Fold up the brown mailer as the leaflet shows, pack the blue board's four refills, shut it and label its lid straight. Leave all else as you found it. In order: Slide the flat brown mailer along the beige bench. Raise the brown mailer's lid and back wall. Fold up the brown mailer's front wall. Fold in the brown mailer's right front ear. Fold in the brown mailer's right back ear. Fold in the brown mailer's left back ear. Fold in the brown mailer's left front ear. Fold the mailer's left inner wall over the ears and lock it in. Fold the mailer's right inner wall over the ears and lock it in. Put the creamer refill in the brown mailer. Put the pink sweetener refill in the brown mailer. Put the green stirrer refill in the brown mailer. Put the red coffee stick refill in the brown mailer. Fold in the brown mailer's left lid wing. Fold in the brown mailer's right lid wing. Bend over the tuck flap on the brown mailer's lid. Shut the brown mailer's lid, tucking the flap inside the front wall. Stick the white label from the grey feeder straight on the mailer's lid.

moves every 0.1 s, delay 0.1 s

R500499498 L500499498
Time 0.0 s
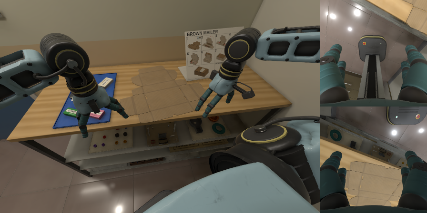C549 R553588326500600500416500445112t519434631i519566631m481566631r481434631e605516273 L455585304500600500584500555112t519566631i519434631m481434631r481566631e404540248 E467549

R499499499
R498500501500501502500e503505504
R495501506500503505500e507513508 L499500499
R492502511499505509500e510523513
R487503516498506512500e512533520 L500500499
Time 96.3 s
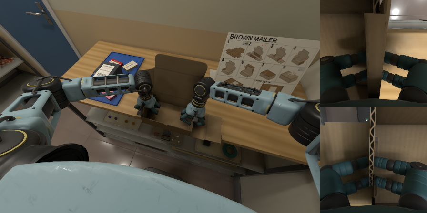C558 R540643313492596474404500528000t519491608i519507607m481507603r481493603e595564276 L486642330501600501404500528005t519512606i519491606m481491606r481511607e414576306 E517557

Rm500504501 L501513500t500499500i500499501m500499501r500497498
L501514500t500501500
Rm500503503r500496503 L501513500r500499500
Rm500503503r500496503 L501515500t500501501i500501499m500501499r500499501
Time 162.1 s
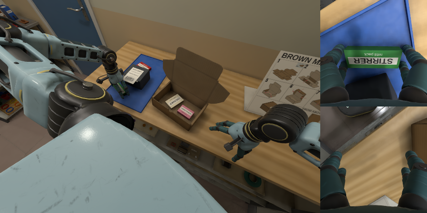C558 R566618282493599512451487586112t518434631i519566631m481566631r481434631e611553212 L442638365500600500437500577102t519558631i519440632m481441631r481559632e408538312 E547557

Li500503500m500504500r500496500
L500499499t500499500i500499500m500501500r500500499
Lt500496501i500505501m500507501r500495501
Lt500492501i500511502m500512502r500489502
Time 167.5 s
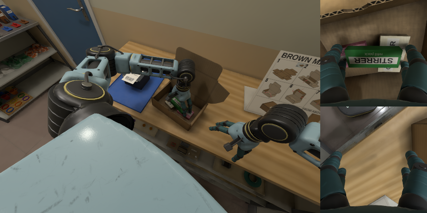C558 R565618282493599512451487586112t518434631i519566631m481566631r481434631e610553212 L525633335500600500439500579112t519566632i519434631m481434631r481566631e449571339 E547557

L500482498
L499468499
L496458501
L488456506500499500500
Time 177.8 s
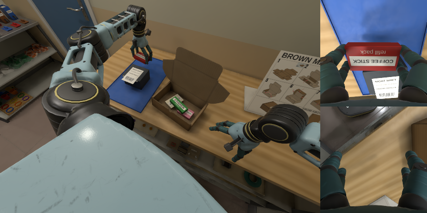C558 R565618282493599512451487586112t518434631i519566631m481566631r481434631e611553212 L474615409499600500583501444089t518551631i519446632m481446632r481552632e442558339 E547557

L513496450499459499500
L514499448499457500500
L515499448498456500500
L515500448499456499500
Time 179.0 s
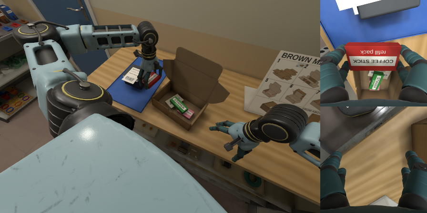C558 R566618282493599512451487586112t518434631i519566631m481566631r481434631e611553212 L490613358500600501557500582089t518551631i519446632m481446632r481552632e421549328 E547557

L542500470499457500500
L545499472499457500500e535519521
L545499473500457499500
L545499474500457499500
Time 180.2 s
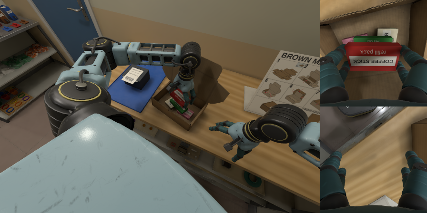C558 R565618282493599512451487586112t518434631i519566631m481566631r481434631e610553212 L526618335499600500439500579089t518551631i519446632m481446632r481552632e450566340 E547557

L500500499
hold
L500501498
L500508498
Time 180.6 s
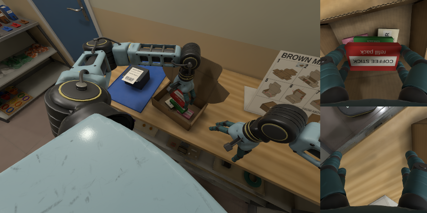C558 R565618282493599512451487586112t518434631i519566631m481566631r481434631e610553212 L526619335500600500439500579089t518551631i519446632m481446632r481552632e450566340 E547557

L499516499
L500519499
L500518499
L500515498
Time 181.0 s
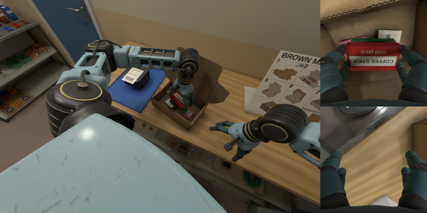C558 R565618282493599512451487586112t518434631i519566631m481566631r481434631e610553212 L526624335500600500439500579089t518551631i519446632m481446632r481552632e450567340 E547557

L500512499t500493501i500510501m500510501r500491501
L499507499t500498500i500503500m500503500r500497500
Lt500501500i500499500m500499500r500501500
Lt500503500i500497500m500497500r500503500
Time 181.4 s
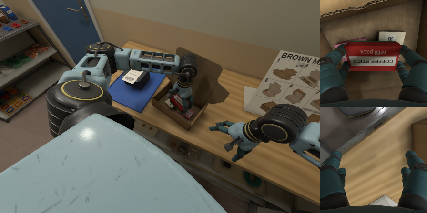C558 R565618282493599512451487586112t518434631i519566631m481566631r481434631e610553212 L526628335500600500439500579091t518552631i519445631m481445631r481552632e450569339 E547557

L500499498t500505500i500495500m500496500r500505500
Lt500513500i500490500m500490500r500512500
Lt500511500i500492500m500492500r500510500
hold
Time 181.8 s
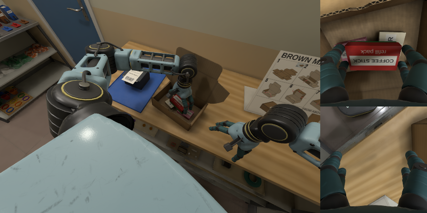C558 R565618282493599512451487586112t518434631i519566631m481566631r481434631e610553212 L526628335500600500439500579109t518562631i519437631m481437631r481561632e450569339 E547557

Lt500501500i500499500
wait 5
L500500500
hold
hold
hold
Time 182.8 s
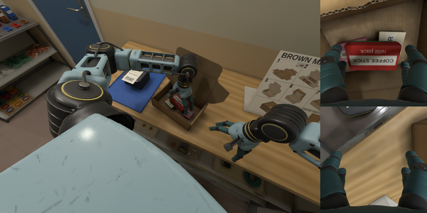C558 R565618282493599512451487586112t518434631i519566631m481566631r481434631e610553212 L526629336500600500439500579112t518566631i519434631m481434631r481565632e450569339 E547557

L499492498
L499484498
L500472499
L500464499
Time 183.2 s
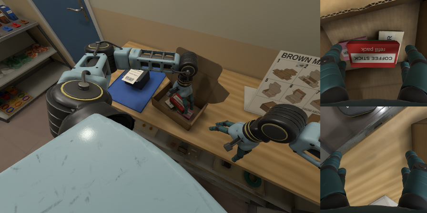C558 R565618282493599512451487586112t518434631i519566631m481566631r481434631e610553212 L526625335500600500439500579112t518566631i519434631m481434631r481565632e450568339 E547557

L500466499
L500473499
L499485499
hold
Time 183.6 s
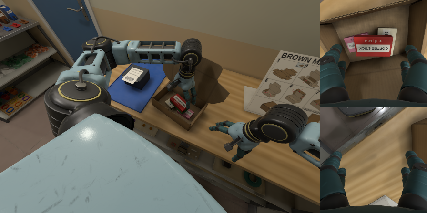C558 R565618282493599512451487586112t518434631i519566631m481566631r481434631e610553212 L526614336500600500439500579112t518566631i519434631m481434631r481565632e450565340 E547557

hold
L500499499
hold
B500500501
B497502509
B493505525
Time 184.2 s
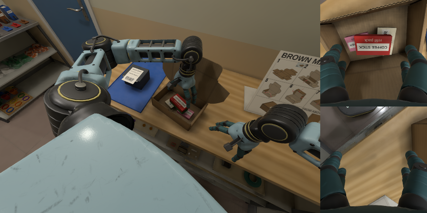C558 R565618282493599512451487586112t518434631i519566631m481566631r481434631e610553212 L526613336500600500439500579112t518566631i519434631m481434631r481565632e450565340 E547557

B488508542
B484511555
B482512563
B481512566
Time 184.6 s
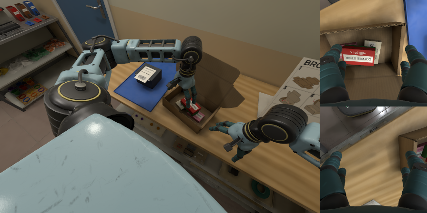C558 R565618282493599512451486586112t518434631i519566631m481566631r481434631e609553212 L525613335499600500439500579112t518566631i519434631m481434631r481565632e449565340 E547557

B482512564
B484511556
B488508543
B492505526
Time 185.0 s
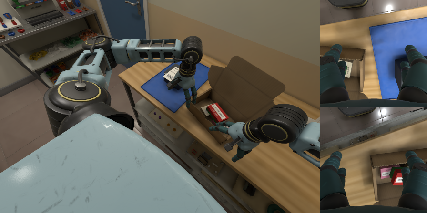C558 R566618282494599512451487586112t518434631i519566631m481566631r481434631e611553212 L526613335500600500439500579112t518566631i519434631m481434631r481565632e451565340 E547557

hold
hold
hold
hold
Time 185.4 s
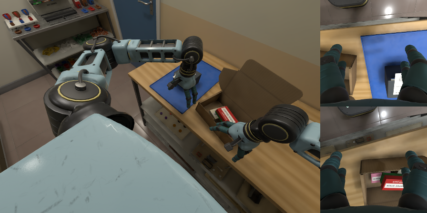C558 R566618282493599512451487586112t518434631i519566631m481566631r481434631e611553212 L526613336500600500439500579112t518566631i519434631m481434631r481565632e451565341 E547557

hold
hold
hold
hold
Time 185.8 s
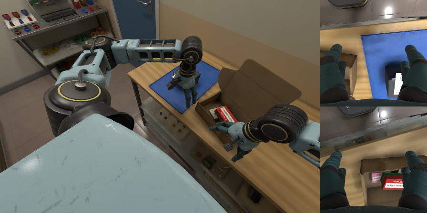C558 R565618282493599512451487586112t518434631i519566631m481566631r481434631e611553212 L526613336500600500439500579112t518566631i519434631m481434631r481565632e450565340 E547557

E499500
E487500
E461500
E428500
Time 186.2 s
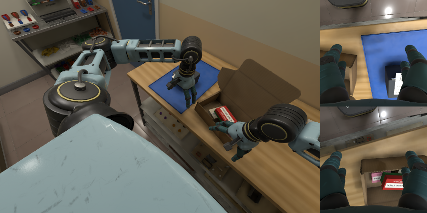C558 R565618283493599512450487585112t518434631i519566631m481566631r481434631e610553213 L525613336500600500438500578112t518566631i519434631m481434631r481565632e449565340 E546557

E403500
E395500
E408500
E439500
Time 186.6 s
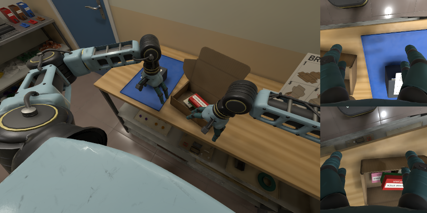C558 R542618301490599509423487563112t518434631i519566631m481566631r481434631e609553252 L487613337500600500415500552112t518566631i519434631m481434631r481565632e414565315 E526557

hold
hold
hold
hold
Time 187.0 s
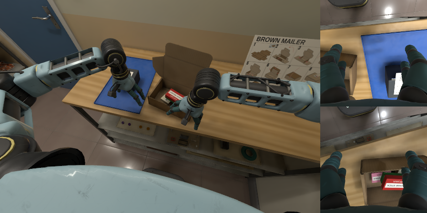C558 R527618308488599506412487546112t518434631i519566631m481566631r481434631e602553274 L465613332500600500406500533112t518566631i519434631m481434631r481565632e398565295 E514557

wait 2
R496498506499500499500 L506498504502503497500t500496500i500504500m500504500r500497500
R490497514497501497500 L512495511504507493500t500496502i500505502m500505502r500496502
R483495527494502495500 L522493521507513487500t500496500i500504500m500504500r500497500
R478493534493502494500 L529491529510517483500t500496499i500504499m500504499r500491499
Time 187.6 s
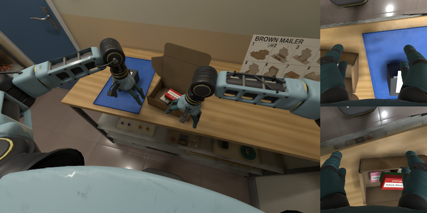C558 R525617311489599505412488546112t518434631i519566631m481566631r481434631e599553276 L466613334503600502407502536109t518563632i519437632m481437632r481563632e398565295 E514557

R478493532493502495500 L534489534512520480500t500495499i500502499m500502499
R483494524495501496500 L536488536513522478500t500492500i500508500m500508500r500491499
R490496513 L537488537514522477500t500495500i500504500m500504500r500497499
L536488537515522478500t500495500i500509500m500509500r500496500
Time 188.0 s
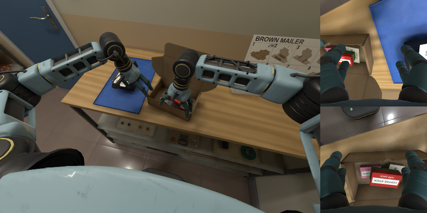C558 R518615321496600496412499548112t518434631i519566631m481566631r481434631e585553283 L478609345527596510420517558098t518556631i519442631m481442631r481554631e401566296 E514557

L525488538516521478500t500496500i500504500m500504500r500496500
L511488540518520479500t500495500i500509500m500509500r500495500
L495489542520518479500t500495500i500504500m500504500r500495500
L486490543522516479500t500496500i500509500m500509500r500495500
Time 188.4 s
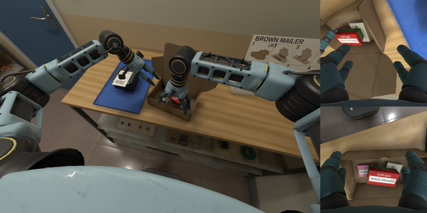C558 R517615323497600495412499548112t518434631i519566631m481566631r481434631e582553284 L488605359555582515444522580084t518550631i519450631m481450631r481549631e403570298 E514557

L492494542523515480500t500495500i500504500m500504500r500495500
L504498539523513481500t500495500i500504500m500504500r500495500
L514502531520510485500t500495500i500504500m500504500r500495500
L516503522515506489500t500498500
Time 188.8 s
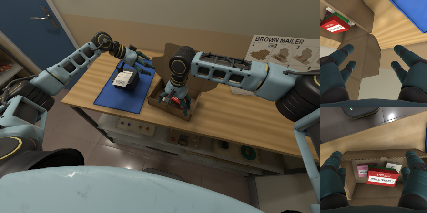C558 R517615323497600496412499548112t518434631i519566631m481566631r481434631e583553284 L486602375576561521466510594072t518544631i519456631m481456631r481544631e406575297 E514557

L511502512509503494500t500495500i500510500m500510500r500491500
Lt500498500i500502500m500502500r500497500
Lt500499500i500499500m500499500r500501500
Lt500501500
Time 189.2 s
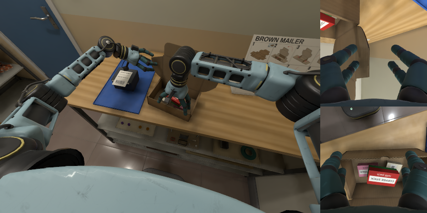C558 R517615323497600496412499548112t518434631i519566631m481566631r481434631e583553284 L490603381583550523473501596060t518539631i519463632m481463632r481537631e411579299 E514557

hold
Lt500501500
hold
R502500499
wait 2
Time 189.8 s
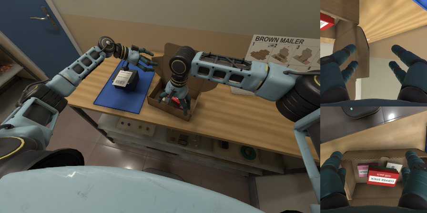C558 R517615323497600496412499548112t518434631i519566631m481566631r481434631e583553284 L490603381583550524473500596064t518540631i519460632m481460632r481540631e411579299 E514557

hold
R501509499
R502520499
R502530499500499499500
R503534500e496513500
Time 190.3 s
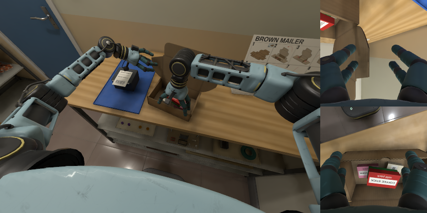C558 R517618323497600495412499548112t518434631i519566631m481566631r481434631e583554284 L490603381583550524473500596064t518540631i519460632m481460632r481540631e411579299 E514557

R502536499500498500500
R502536499 L501499498i500500499m500500499r500499500
R502532499 L504500494501499500500t500496500i500506500m500506500r500494500
R502526499 L508502490501498500500t500497500i500503500m500503500r500497500
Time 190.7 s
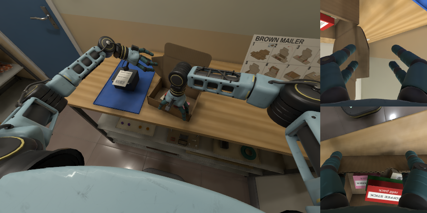C558 R518631323498600495412500547112t518434631i519566631m481566631r481434631e581559284 L490603381583550524473500596065t518540631i519460631m481460631r481540631e411579299 E514557

R501519499 L515502485500498500500t500497500i500505500m500505500r500495500
R501516498 L520502483500498500500t500499500i500500499m500500499r500500499
R501513499 L518500480i500499500m500499500r500501500
R501513499 L512500478i500499500m500499500
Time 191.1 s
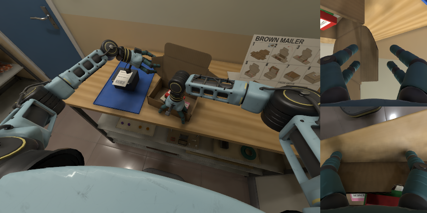C558 R518639324497600495411500546112t518434631i519566631m481567631r481433631e580564284 L494604377582550526470500595057t518537631i519464631m481464631r481536631e409580297 E514557

R501513499r500502501 L503500475r500501500
Rm500499501 L497501473
R502513499r500503502 L495500471
Rr500504502 L497500470
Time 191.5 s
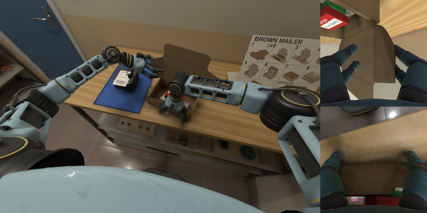C558 R518639325498600497411499547112t518434631i519566631m481566631r481432630e580564285 L496604370582550527469499595058t518537631i519463631m481463631r481537631e404579295 E514557

L502499470
Rr500505502 L508499472
L516500476
Rm500499501r500506503 L523500480i500504500m500504500r500492500
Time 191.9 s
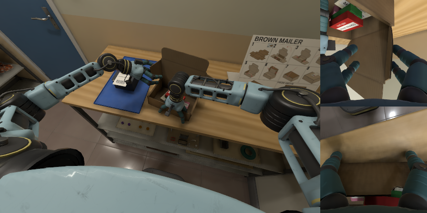C558 R518639325498600498411499546112t518434631i519566631m481566631r481431630e580564285 L496604359582550527469499595060t518539631i519463631m481463631r481540631e398577290 E514557

Rr500507503 L529500486t500495499i500510499m500510499r500485499
L532500492i500509499m500509499
Rr500508503 L533500500t500501500i500496500m500496500r500493500
L532500509
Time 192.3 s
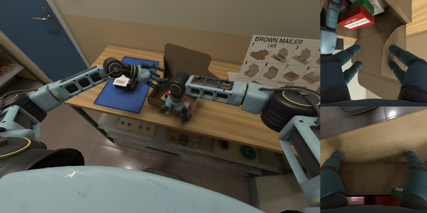C558 R518639325498600498412499547112t518434631i519566631m481566631r481431630e581564285 L505604353582550527469500595048t518534631i519470631m481470630r481536631e400578291 E514557

Rr500508504 L528501517
Rr500508504 L523501522r500502501
Rm500498501r500509504 L517501522i500499500r500502501
L512500518
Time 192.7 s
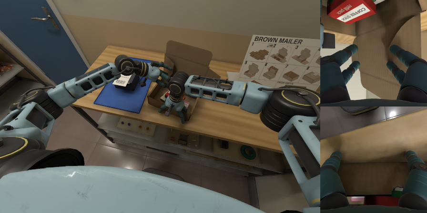C558 R518639325498600498411500547112t518434631i519566631m481567631r481432631e580564286 L514604358582550526470500595057t518537631i519463631m481463631r481535631e409582297 E514557

L507500511r500503500
Rm500497501r500510503 L504500506r500503500
hold
Lr500504500
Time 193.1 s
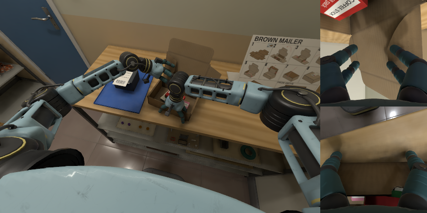C558 R518639325498600498412500547112t518434631i519566631m481567631r481432631e580564286 L517604362582550526470500595058t518537631i519463631m481463631r481535631e413582300 E514557

Rr500511504
Rm500496501 L501501501r500505500
Rm500496502 L498501497
L495501491
Rm500495502r500512504 L490501484
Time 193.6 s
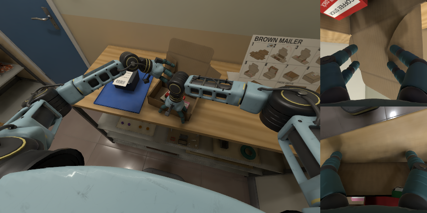C558 R518639325499600497411500547112t518434631i519566631m481567630r481432630e580564286 L517604361582550526470499595058t518537631i519463631m481463631r481536631e413582300 E514557

Rm500495502 L487501478
L483501476
Rm500494503r500513505 L480501477
L478501479
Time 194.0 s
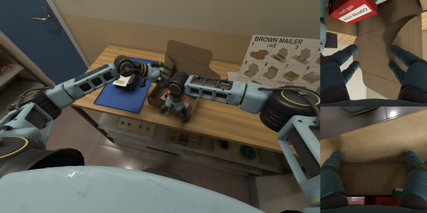C558 R518639325498600497412500547112t518434631i519566631m481567630r481432630e580564286 L512604354582550527469499595058t518537631i519463631m481463631r481539631e406581295 E514557

L475501482r500500501
Rr500514505 L474501487r500499501
Rm500493503 L472500493r500498500
L471500501r500497499
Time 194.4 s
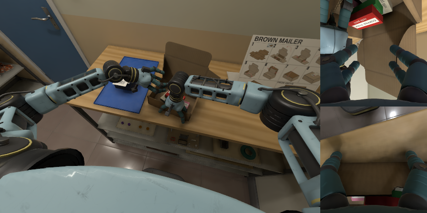C558 R518639325498600498411500547112t518434631i519566631m481567631r481433631e580564286 L503604347582550527469499595058t518537631i519463631m481463631r481540632e396577288 E514557

L471501506
Rr500515505 L475501508r500499500
Rm500492503 L481501507
L490501504
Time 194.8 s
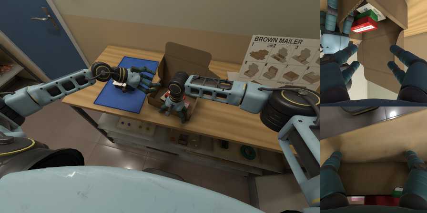C558 R518639325498600498412500547112t518434631i519566631m481567631r481433631e580564286 L493604348582550527470499595058t518537631i519463631m481463631r481537631e391572283 E514557

hold
Rr500516505
Rm500492503
Rm500491503
Rr500517505
hold
L501501502
L502503504
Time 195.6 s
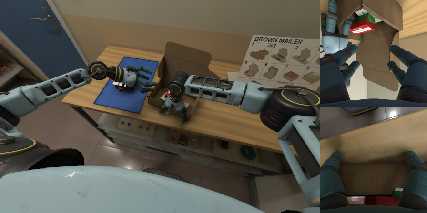C558 R518639325499600498412500547112t518434631i519566631m481567630r481433631e580564286 L490604348582550526470500595058t518537631i519463631m481463631r481537631e389571282 E514557

Rm500490504r500518506
hold
hold
Rm500489504
